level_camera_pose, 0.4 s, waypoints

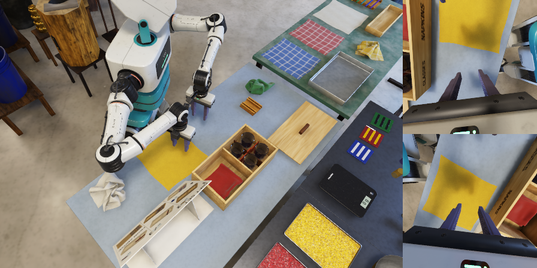R -59 1079 626, 0 100 -1, 89 0 -45, 52. L 30 1078 806, 0 100 0, -89 0 45, 52. Base. Camera 1211, 3 84 54, 100 -4 0
R485770406500600499589500455052 L507769452500600500411500545052 B500500500

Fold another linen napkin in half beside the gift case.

L507769451500600500411500545052 B500500379
